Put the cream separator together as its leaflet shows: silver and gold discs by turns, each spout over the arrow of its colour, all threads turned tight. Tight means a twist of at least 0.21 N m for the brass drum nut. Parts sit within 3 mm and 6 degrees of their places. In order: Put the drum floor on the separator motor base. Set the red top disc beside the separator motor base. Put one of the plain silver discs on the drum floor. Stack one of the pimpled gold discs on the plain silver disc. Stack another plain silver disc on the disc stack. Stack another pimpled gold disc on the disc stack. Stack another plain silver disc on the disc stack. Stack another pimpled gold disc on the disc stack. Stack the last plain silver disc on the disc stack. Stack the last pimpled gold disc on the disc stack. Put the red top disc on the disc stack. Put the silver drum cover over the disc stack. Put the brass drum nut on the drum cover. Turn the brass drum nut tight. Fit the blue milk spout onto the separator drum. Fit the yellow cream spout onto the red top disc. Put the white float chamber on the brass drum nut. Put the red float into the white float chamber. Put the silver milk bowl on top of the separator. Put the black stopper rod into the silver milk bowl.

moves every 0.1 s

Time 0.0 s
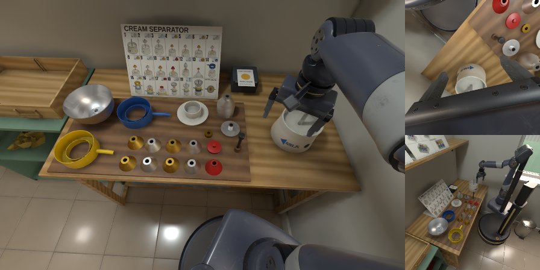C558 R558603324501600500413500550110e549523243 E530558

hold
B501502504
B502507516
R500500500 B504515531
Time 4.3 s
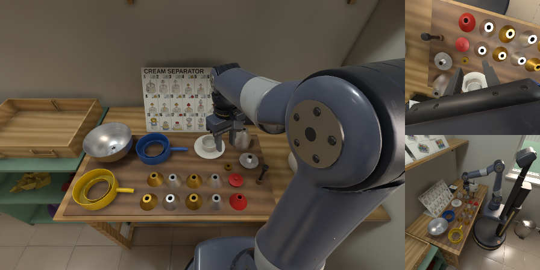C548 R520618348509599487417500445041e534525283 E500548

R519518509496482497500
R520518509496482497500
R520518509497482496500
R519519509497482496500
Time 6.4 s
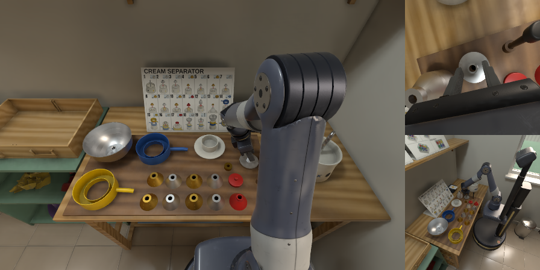C548 R550650365542591501501500400041e533535309 E500548

R501509501
R501514501
R501517500
R501515499
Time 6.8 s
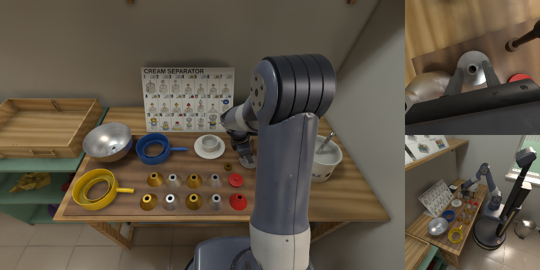C548 R550656365542591500501500400041e532538313 E500548

R500509500
R500504500
hold
hold
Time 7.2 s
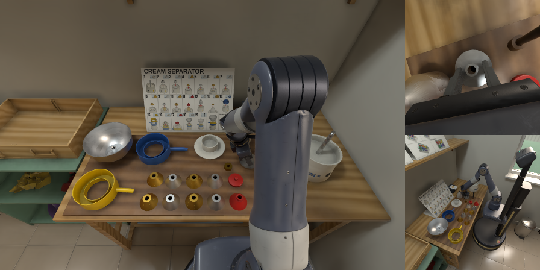C548 R550658366542591501501500400041e532539315 E500548

R500500499500500500492
hold
R500499499500500500492
R501499500500500500492
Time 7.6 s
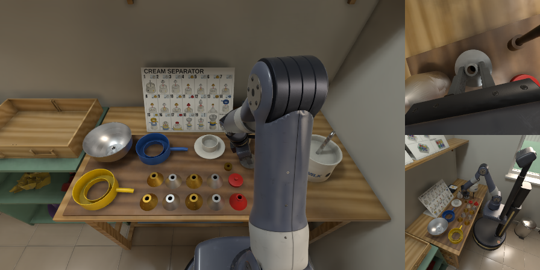C548 R550658365543590500501500400025e532539315 E500548

R501499500500500500492
R501500499500500500492
R500500499
R500500499500500500492
hold
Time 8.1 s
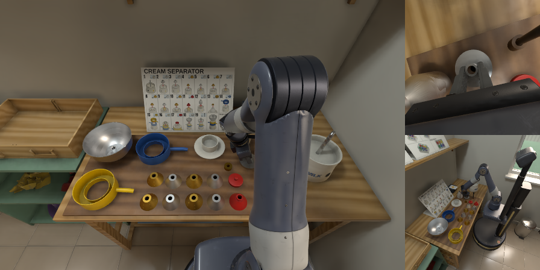C548 R550658366543590501501500400024e532539315 E500548

hold
R501494499
R503486499
R511476500
R520467499
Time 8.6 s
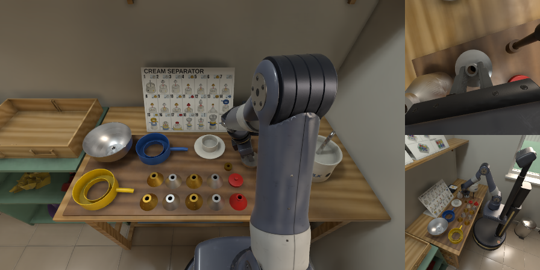C548 R552653365543590500501500400024e533537311 E500548

R528461499
R534458498
R537457498
R537457498500500500500
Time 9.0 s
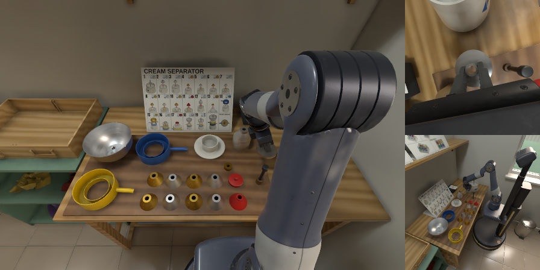C548 R565636365542591501501500400024e540530300 E500548

R537457498
R538457499
R538457499
R537457498
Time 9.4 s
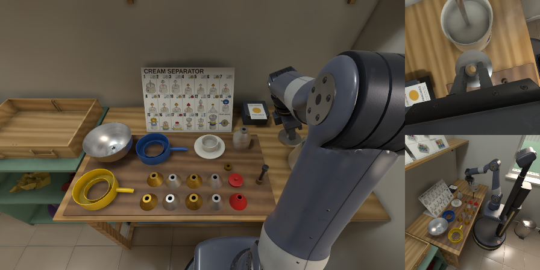C548 R581617365542591500501500400024e544527291 E500548

R534461498
R530469498
R522480499
R513491499
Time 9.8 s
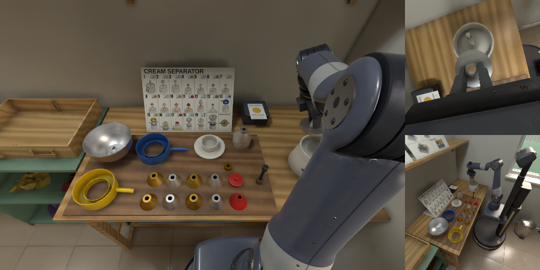C548 R594604364542591500501500400024e546526288 E500548

hold
R501499500
R500499500
hold
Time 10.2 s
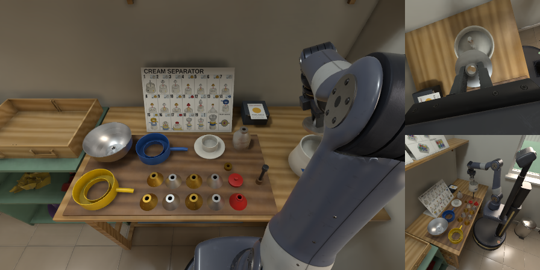C548 R595603364542591500501500400024e547526288 E500548

R501499499
R504499499
R510500498
R520500497
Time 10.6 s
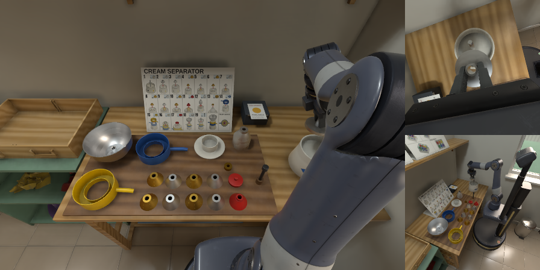C548 R598604364542591500501500400024e547527288 E500548

R529500497
R532500497
R531502496
R521503497
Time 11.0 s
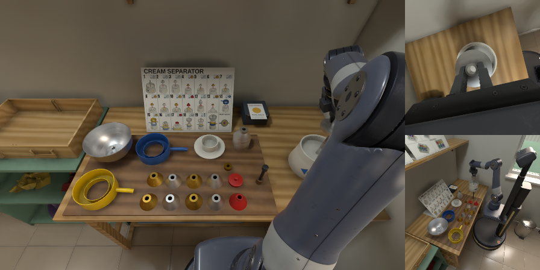C548 R611605362542591500501499400024e551528290 E500548

R512503498
R505502499
hold
hold
hold
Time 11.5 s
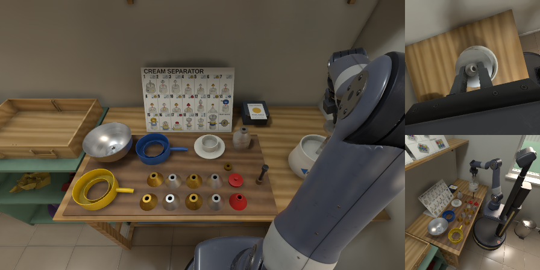C548 R613605362542591500501500400024e553528291 E500548

hold
hold
R499499499
hold
R499498499
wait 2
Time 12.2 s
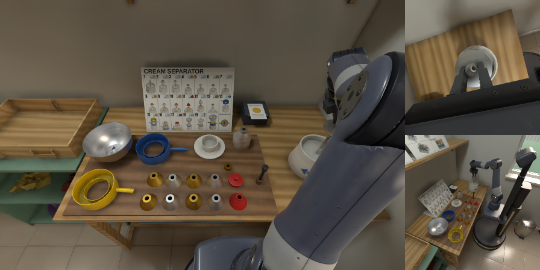C548 R613605362542591500501500400024e552528291 E500548

R500502500
R500506500
R500512500
R500517499
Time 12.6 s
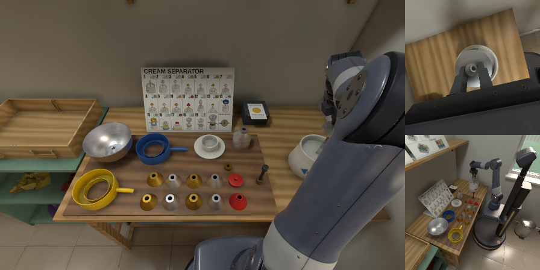C548 R613608362542591500501499400024e553528292 E500548

R500524499
R500529499
R499531499
R499532499
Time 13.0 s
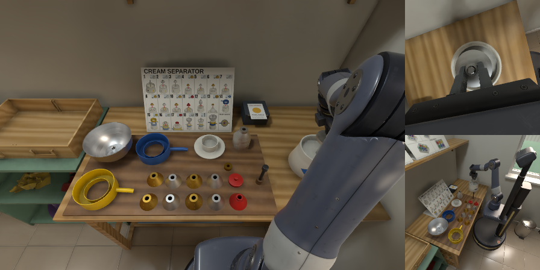C548 R613620362542591500501499400024e555530295 E500548

R500533499
R500531499
R500526499
R499520499
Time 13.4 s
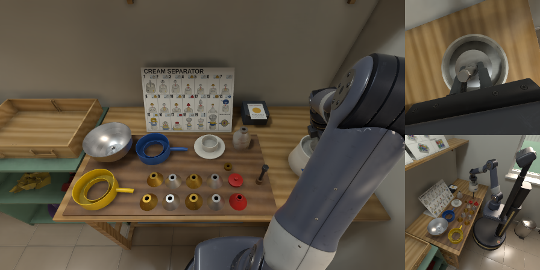C548 R613634362542591500501500400024e558533301 E500548

R500513499
R500508499
hold
hold
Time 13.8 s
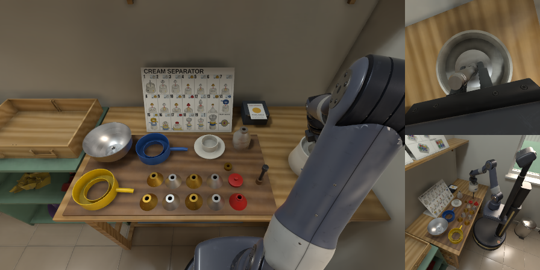C548 R613638362543590500501500400024e559534303 E500548

hold
R500500499500500500514
hold
R500500499
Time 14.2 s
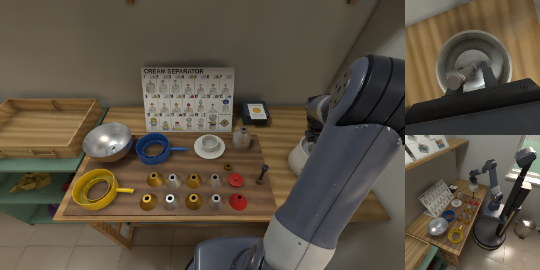C548 R613638362543590500501500400038e559534303 E500548

hold
R500497499
R500491500
R496487498500500501500
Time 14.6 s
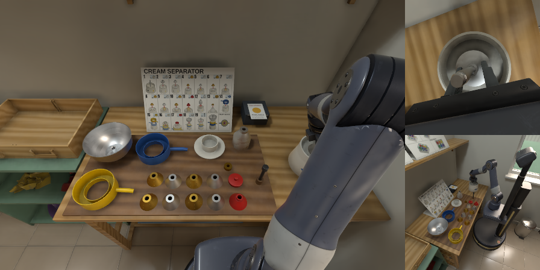C548 R613636362543590500501500400038e558534302 E500548

R489487494500500502500
R479487489500500504500
R466487482500500505500
R457488478500500507500
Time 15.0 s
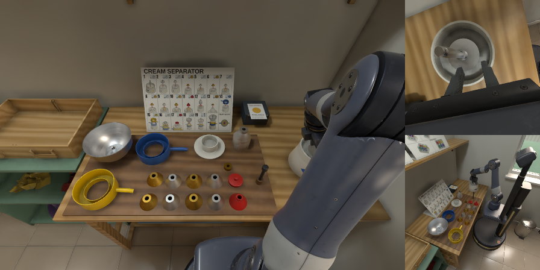C548 R601631356537593500501500400038e553530295 E500548

R452489476500500508500
R450490475500500508500
R450490474500500508500
R450490474500499509500
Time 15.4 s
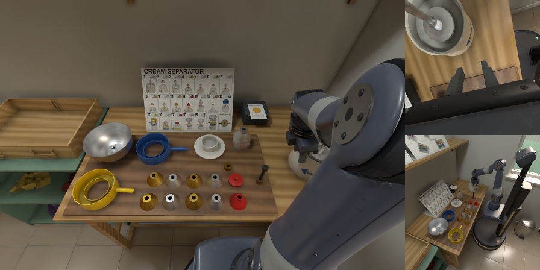C548 R580627346526596501502501400038e545525281 E500548

R450491474499499509500
R450491475499500508500
R449490475500500508500
R449491474500500509500
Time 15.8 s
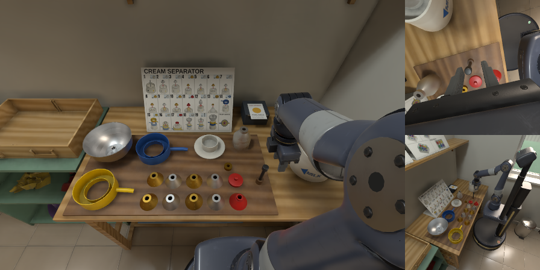C548 R559623335515599501503501400038e539523265 E500548

R450493474499500509500
R452499476499500509500
R456509478499500508500
R463521481499500507500
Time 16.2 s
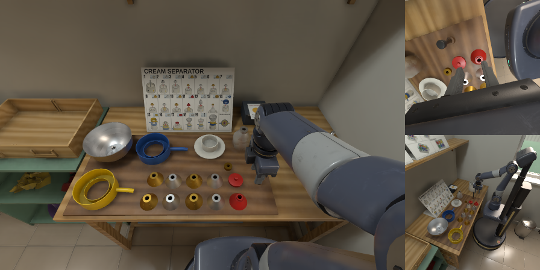C548 R539625324504600500503500400038e539523253 E500548

R472532486500500505500
R483539491500500503500
R492541495500500502500
R497534498
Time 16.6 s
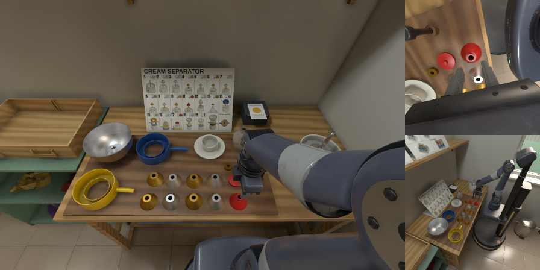C548 R533641321500600500503500400038e539523261 E500548

R500524500
R500513500
R500505500
R500501500
